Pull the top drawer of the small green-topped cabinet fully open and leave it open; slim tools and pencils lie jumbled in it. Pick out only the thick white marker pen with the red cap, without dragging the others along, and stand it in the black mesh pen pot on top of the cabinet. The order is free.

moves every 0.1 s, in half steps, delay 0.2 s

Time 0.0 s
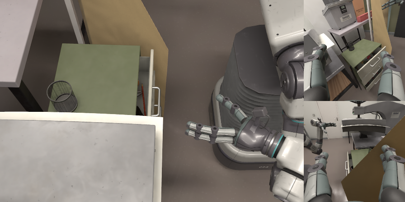C563 R493671465483514402401497517126t500425646i512574647m488574647e566731547 L535676329419520555559535573126t500575645i512426647m488426647e609753309

R503498501 L503498501
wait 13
R503494501 L503494501
R504482500e500486500 L504484500e503488501
R507468500499500503500e506466499 L506470499499500503500e507474505
R510452501e512450497 L509456499e515458510
R507448500e513440495 L507448500e517448506
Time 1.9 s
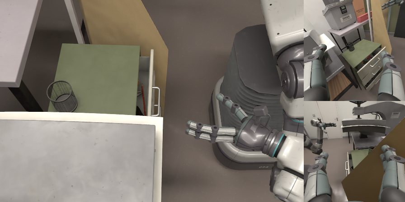C563 R493667465483514402401497517126t500425646i512574647m488574647e567727547 L535673329419519555558536573126t500575645i512426647m488426647e609750309

R504442500e509436495 L504442500500500500500e516442500
R500448500e508440493 L500448500e516444500
R500456500e509446492 L500456500e520450507
R500460500e512448493 L501458502e522452510
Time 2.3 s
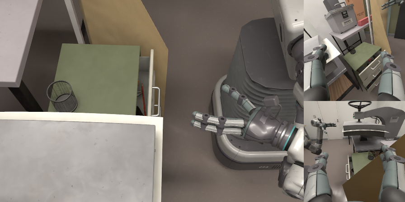C563 R494655465483513402401496516126t500425646i512574647m488574647e570713546 L536661329419519555558536573126t500575645i512426647m488426647e612738309

R503460501501500502500e512448493 L503460501e521452509
R503460501e511450491 L502460499e520454507
R500458500e508448491 L500458500e520450502
R498458501e509448492 L500458500e522450501
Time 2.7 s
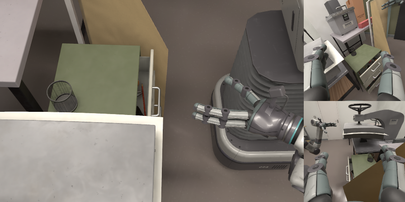C563 R494646465483514402401496516126t500425646i512574647m488574647e573702545 L536652329419519555558536573126t500575645i512426647m488426647e617727311

R500462500e509450492 L500460500e522452501
R500462500e508454491 L500462500e521452500
R500464500501500497500e508454491 L500462500e522452499
R498470501e510456490 L500466500e525452499
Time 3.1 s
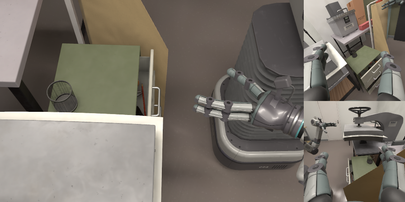C563 R494637465483514402401496516126t500425646i512574647m488574647e575691543 L535643329419519555558536573126t500575645i512426647m488426647e622716311

R498476501e512460489 L498474501501500497500e530454504
R500488500e508476491 L500488500e526468501
R500498500 L500496500e516486495
hold
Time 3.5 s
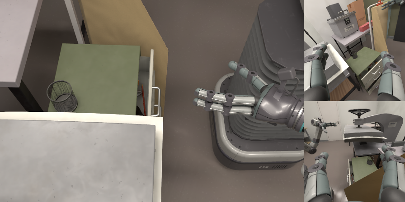C563 R493633465484514402401497516126t500425646i512574647m488574647e577683542 L535638329419519556559535573126t500575645i512426647m488426647e628707311

hold
L503494501
hold
L505496501500500500500t500495500i500505500m500505500
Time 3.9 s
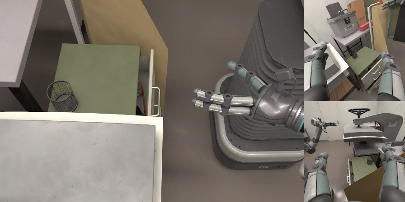C563 R492634465484514402401497516126t500425646i512574647m488574647e577683541 L534639329419520556559535573126t500575645i512426647m488426647e628707311

L504502502502500496500t500489500i500511500m500511500
L503510505506498490500t500488500i500512500m500512500
L502516508510498485500t500490500i500511500m500511500
L503524512513498479500t500493500i500511500m500511500
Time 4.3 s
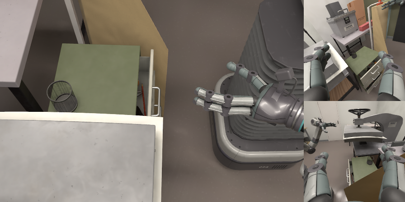C563 R493634465483514402401497516126t500425646i512574647m488574647e577683541 L535640330420521555559531574112t500565646i512436647m488436647e629707311

L504534514515496473500t500495500i500511500m500511500
L505538516518496471500t500495500i500511500m500511500
L503540517520496470500t500494500i500511500m500511500
L503542517519496468500t500492500i500511500m500511500
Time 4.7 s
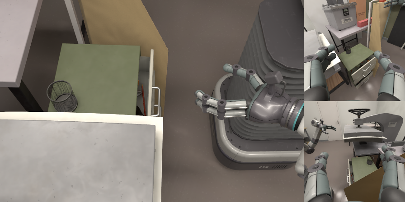C563 R493634465484514402401497516126t500425646i512574647m488574647e577683541 L535648332423530557562511578091t500557646i512449647m488449647e633707311

L503542517519496468500t500491500i500512500m500512500
L503542517519494468500t500491500i500512500m500512500
L501544518520494467500t500491500i500512500m500512500
L502546520520494467500t500491500i500512500m500512500
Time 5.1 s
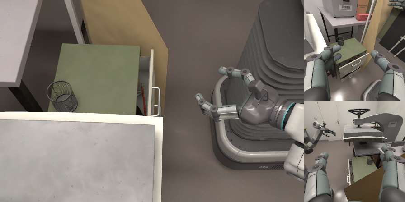C563 R493634465484514402401497516126t500425646i512574647m488574647e577683541 L535658336429539559558484580067t500547646i512463647m488463647e638706311

L501546518520494470500t500492500i500512500m500512500
L502546520520494470500t500489500i500506500m500506500
L501550522520494470500t500488500i500505500m500505500e508504509
L501554522520494470500t500487500e507506512
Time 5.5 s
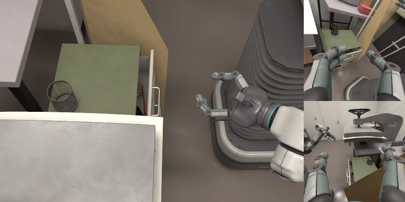C563 R493634465484514402401497516126t500425646i512574647m488574647e577683541 L535669341436545563547459578043t500536646i512476647m488476647e641706312

L500556523520492470500t500497499i500504499m500504499e510506513
L501558525520490470500t500492497i500507498m500507498e512504514
L500564528520490470500t500497499i500501499m500501499e516506521
L498572533518488471500t500493499i500502499m500502499e520510530
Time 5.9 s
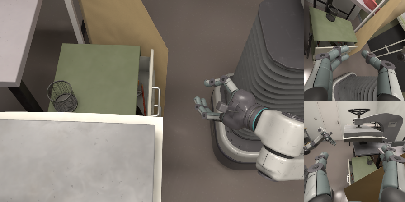C563 R493633465484514402401497516126t500425646i512574647m488574647e577683542 L535682346444549566531438572028t500526645i512481646m488481646e644707315

L495580540517484477500t500499501i500496501m500496501
L494588545514478480500i500497501m500497501
L492590546511474487500
L491588544508472491500e543514575
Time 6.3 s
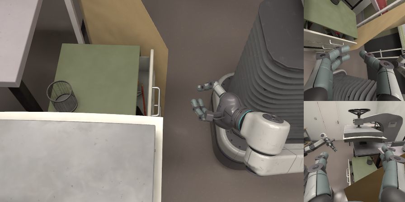C563 R493634465483514402401497516126t500425646i512574647m488574647e577683541 L533701354445551566509425565025t500522645i512480646m488480646e651710325

L492584542512468489500e538512582
L491578537515468487500e531508577
L489572534517470486500e520506571
L490568531517470486500e514504568
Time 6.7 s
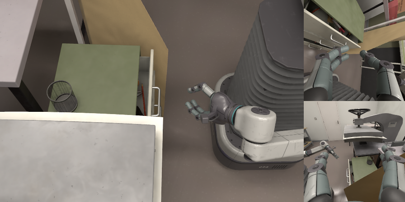C563 R493633465484514402401497516126t500425646i512574647m488574647e577683541 L530720363435550557488419558026t500522645i512479646m488479646e659712341

L490564527517470486500e509502568
L492562526519472485500e504502567
L491560524520472486500
L491558524520472486500
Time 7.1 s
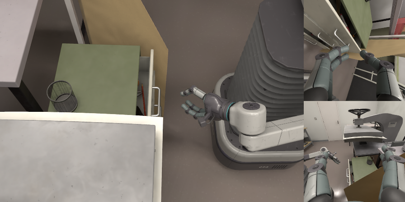C563 R493633465483514402401497516126t500425646i512574647m488574647e577683541 L528735370429551549468415541026t500522645i512479646m488479646e662712356

L491554521519474485500
L490554519521474484500
L490554522521472484500e491500528
L485550522518476487500e488504507
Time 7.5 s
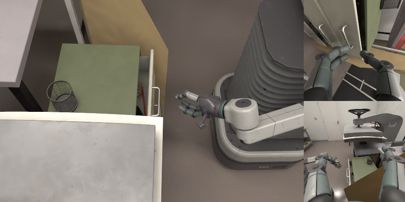C563 R493633465483514402401497516126t500425646i512574647m488574647e577683541 L525748375426552542451415519026t500522645i512479646m488479646e661712369

L475548521513482490500e477512492
L470540520508488493500e468514497
L476524514
L485510506502498499500
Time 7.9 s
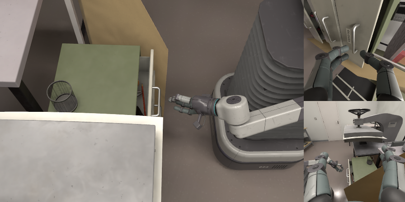C563 R493634465483514402401497516126t500425646i512574647m488574647e577683541 L520759380424554537443418503026t500522645i512479646m488479646e657714369

hold
hold
hold
L502498499
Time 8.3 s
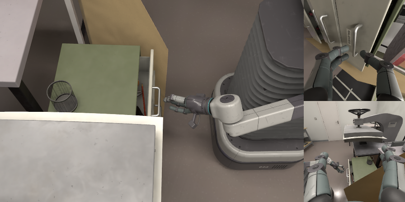C563 R493633465484514402401497516126t500425646i512574647m488574647e577683541 L518760381424554536443418502026t500522645i512479646m488479646e655714369

hold
L503496498
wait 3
L494504501
L485510506
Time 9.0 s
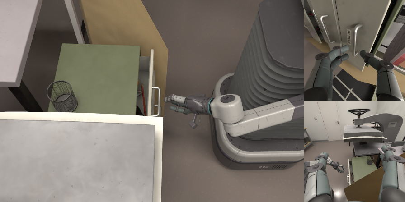C563 R493633465483514402401497516126t500425646i512574647m488574647e577683541 L518760381424554536443418502026t500522645i512479646m488479646e655714369

L476516514500502500500
L469520518
L471518514
L478514510t500498500i500502500m500502500
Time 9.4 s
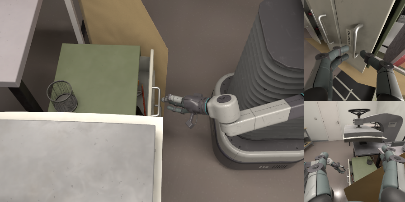C563 R493633465483514402401497516126t500425646i512574647m488574647e577683541 L514763383424554537443418503026t500522645i512479646m488479646e650716369

L483510507t500496500i500505500m500505500
L490508506t500496500
L495502503t500496500i500505500m500505500
Lt500496500i500505500m500505500
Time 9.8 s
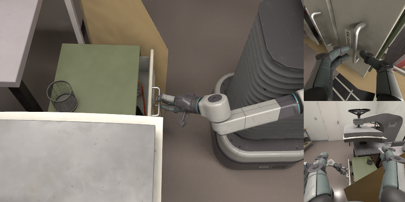C563 R493633465483514402401497516126t500425646i512574647m488574647e577683541 L509767385424554537443418503021t500520645i512482647m488482647e645717370

Lt500496500i500505500m500505500
Lt500496500i500505500m500505500
Lt500496500i500505500m500505500
Lt500496500i500505500m500505500
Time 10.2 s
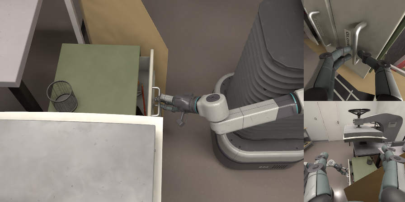C563 R493633465483514402401497516126t500425646i512574647m488574647e577683541 L508767386424554537443418503011t500515645i512487647m488487647e645717370

Lt500501500i500502500m500501500
Lt500492496i500506497m500506497
Lt500483492i500512494m500512494
L506498499t500477487i500517491m500517491
L515496498t500478489m500516492
L529498497
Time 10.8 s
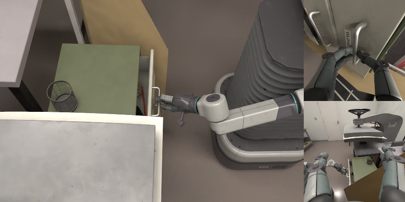C563 R493634465483514402401497516126t500425646i512574647m488574647e577683541 L508767386424554537443418503004t500512645i512491646m488491646e645717370

L539498496e532490503
L555498496e544486505
L567498496e557480499
L578498494e566474494
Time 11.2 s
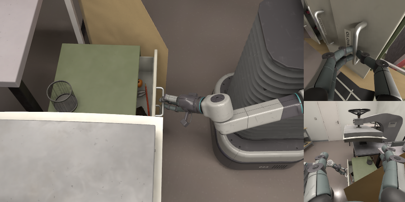C563 R493633465484514402401497516126t500425646i512574647m488574647e577683541 L515767385424554537443418503003t500512645i512491646m488491646e653715370

L584498493e569468492
L587498494e570464490
L584498493e566462487
L580498495e562460487
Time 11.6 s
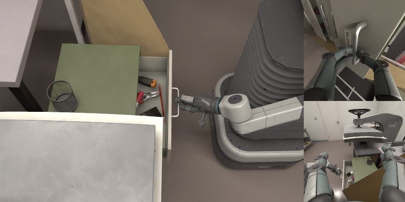C563 R493633465484514402401497516126t500425646i512574647m488574647e577683541 L531767385424554537443418503003t500512645i512491646m488491646e668708369

L573498495e553462488
L560498496e542468489
L546498496e532474491
L532498495e520482495
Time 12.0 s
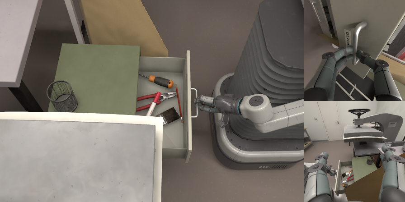C563 R493633465484514402401497516126t500425646i512574647m488574647e577683541 L547767384425554537443418503003t500511645i512491646m488491646e680700366

L525498495
L519498496
L519498496
L514498496
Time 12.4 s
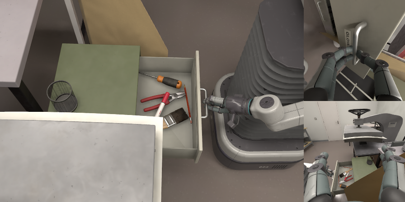C563 R493634465484514402401497516126t500425646i512574647m488574647e577683541 L554767384425554537443418503003t500512645i512491646m488491646e684697365

L512498497
hold
hold
hold
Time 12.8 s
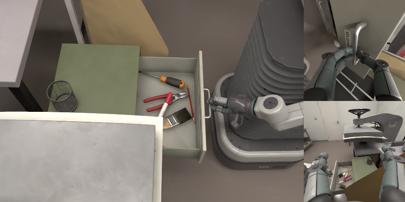C563 R493633465484514402401497516126t500425646i512574647m488574647e577683541 L556767384424554537443418502003t500512645i512491646m488491646e685695365

Lt500484492i500513494m500512495
L504496495t500494498i500504499m500504499
Lt500501500i500499500m500499500
L505496497t500501500m500499500
L510492494t500501499i500499499m500498499
L517484490502502499500t500498499i500501499m500501499
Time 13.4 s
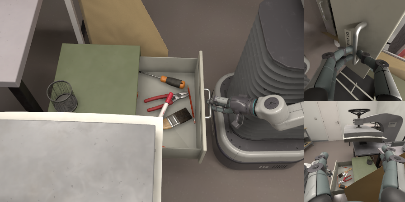C563 R493633465484514402401497516126t500425646i512574647m488574647e577683541 L557767384424554537443418503007t500514645i512489647m488490646e686695365

L525472483505506497500t500502500i500498500m500498500
L527458480509512495500t500509500i500491500m500491500
L517452481516518491500t500512501i500487500m500487501
L505450485521524488500
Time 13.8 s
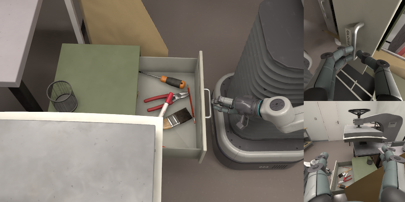C563 R493633465483514402401497516126t500425646i512574647m488574647e577683541 L562761381428555542441419502012t500516645i512487646m488487646e690691360

L500450488519528485500
L498452492518528483500m500497500e466522425
L494454494517526481500e456526428
L490454499513528479500e444530424
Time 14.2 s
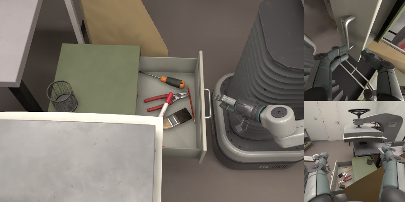C563 R493633465483514402401497516126t500425646i512574647m488574647e577683541 L562751379444554562433426504031t500525646i512476646m488477647e686694344

L486456504510528478500
L481458507508528474500
L479464512503526473500
L475468517497524471500
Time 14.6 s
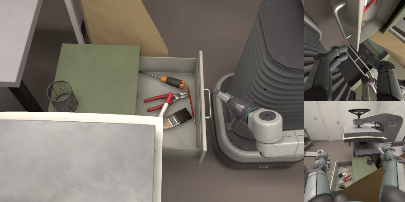C563 R493633465483514402401497516126t500425646i512574647m488574647e577683541 L560742380468556576422439513032t500525646i512476646m488476646e672700327

L472474523493522472500
L467478526488520472500
L467484531484520472500
L465490532482518473500e372526498
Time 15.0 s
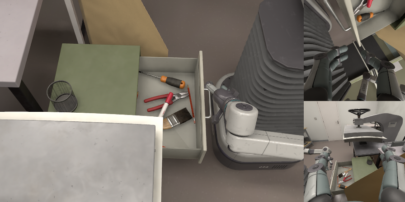C563 R493633465483514402401497516126t500425646i512574647m488574647e577683541 L554737385494564577414457529032t500525646i512476646m488476646e648707316

L463494533479516475500e374522513
L462496538474514476500
L462498538474512478500
L462502538472512479500e379494526
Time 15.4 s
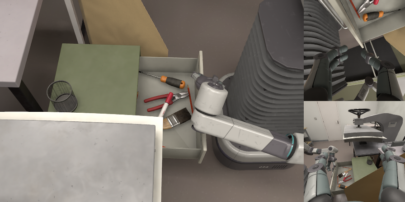C563 R493633465483514402401497516126t500425646i512574647m488574647e577683542 L546736392517575564413481545032t500525646i512476646m488476646e621711317

L462506538469510483500e378478517
L463508535466508489500e382466512
L466512533465506495500e392462514
L467516531465504499500e403458519
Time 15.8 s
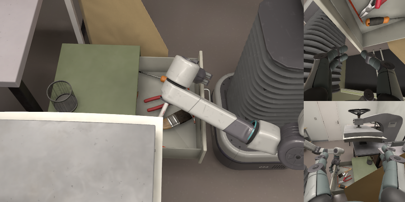C563 R493633465483514402401497516126t500425646i512574647m488574647e577683542 L538738400532584543416505553032t500525646i512476646m488476646e595707321

L471518526465502504500e417462525
L475520524465502511500
L480522521467500515500e451480535
L482520517468500516500e451472528
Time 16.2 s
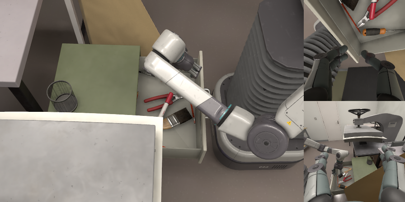C563 R493634465483514402401497516126t500425646i512574647m488574647e577683542 L531743405531593518416517552032t500525646i512476646m488476646e577699326

L486522512470500520500e459476526
L488524511469498522500e463476524
L489524509472498523500e465476523
L490524506473498525500e465472523
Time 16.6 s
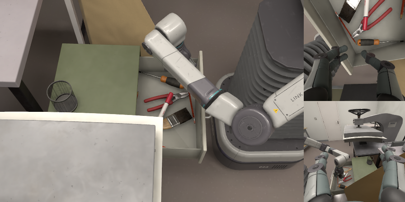C563 R493634465483514402401497516126t500425646i512574647m488574647e577683542 L527749408517598495414518547032t500525646i512476646m488476646e568694332

L493524504474498527500e463468524
L494524506475500528500e460464527
L497524502475500528500e465470532
L497526499477498527500e473476537
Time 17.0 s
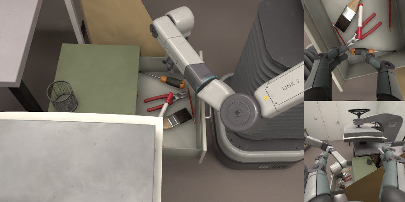C563 R493633465483514402401497516126t500425646i512574647m488574647e577683542 L524755409498597474410510544032t500525646i512476646m488476646e560687337

L495530496482498522500e480482533
L494534490488500516500e484486525
L495532487493500508500e494496513
L496522489498500504500
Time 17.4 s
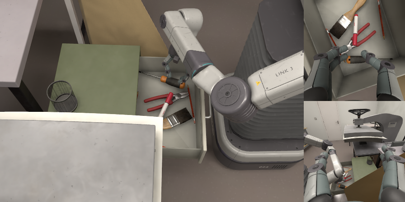C563 R493634465483514402401497516126t500425646i512574647m488574647e577683542 L522762408483590461409501542032t500525646i512476646m488476646e555683343

L500510493
hold
hold
hold
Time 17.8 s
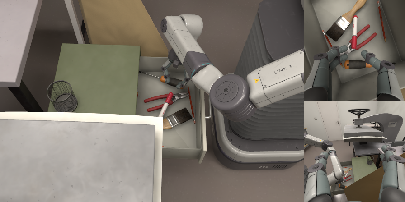C563 R493633465484514402401497516126t500425646i512574647m488574647e577683542 L522765406481589459409500542032t500525646i512476646m488476646e555683343

L500506496502500499500
L498514489503500498500
L494526482508500498500
L491536477510500497500
L491536477509500495500
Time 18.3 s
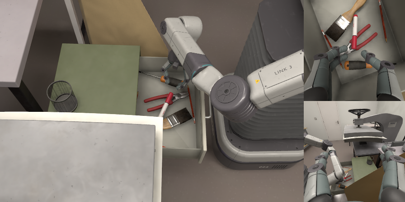C563 R493634465483514402401497516126t500425646i512574647m488574647e577683542 L521768405482590461409500542032t500525646i512476646m488476646e556684341

L495532480509498495500
L496526486
L496520489503500501500t500497500i500502500m500502500
L498514492t500495500i500504500m500505500
